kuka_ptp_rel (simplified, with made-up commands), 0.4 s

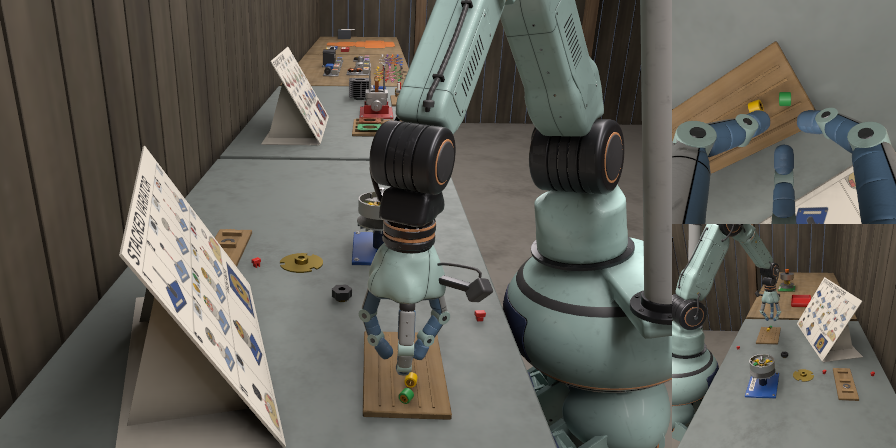R joints -52 18 113 -13 43 32, 256 346 77, 1 0 -100, 88 48 0, 28, tips 0 -22 146, 19 11 146, -19 11 146. Torso joints 192. Base. Camera 306 1012 512, 5 -93 -37, -100 -5 0

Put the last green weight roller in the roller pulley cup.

PTP_REL {A1 0.36, A2 1.63, A3 0.16, A4 -0.16, A5 -1.70, A6 -0.14}
GRIP(27.9)
